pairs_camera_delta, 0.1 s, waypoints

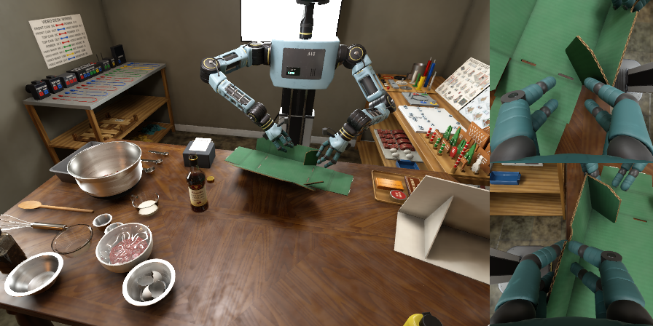R 201 -72 1235, 67 69 27, -20 53 -83, 0, tips 19 -9 131, 19 3 128, -19 4 130, -19 -9 131. L 337 -15 1150, -48 68 55, 13 -56 82, 37, tips 18 25 130, 19 -29 131, -19 -28 131, -19 28 131. Base. Camera 1581, -1 -83 -56

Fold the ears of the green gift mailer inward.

R: position x=+2 y=+7 z=+3 rotation rx=+0.2 ry=-0.4 rz=-0.8 thumb thumb_x=+0 thumb_y=+23 thumb_z=-12 index index_x=+0 index_y=-24 index_z=-15 middle middle_x=+0 middle_y=-29 middle_z=-18 ring ring_x=+0 ring_y=+30 ring_z=-19 | L: position x=-39 y=-12 z=+15 rotation rx=-1.1 ry=+5.1 rz=-4.1 grip=+4 thumb thumb_x=+1 thumb_y=+4 thumb_z=+1 index index_x=+0 index_y=+1 index_z=+0 middle middle_x=+0 middle_y=+0 middle_z=+0 ring ring_x=+0 ring_y=+1 ring_z=+0 | base forward=+0 left=+0 turn_left=+0.0
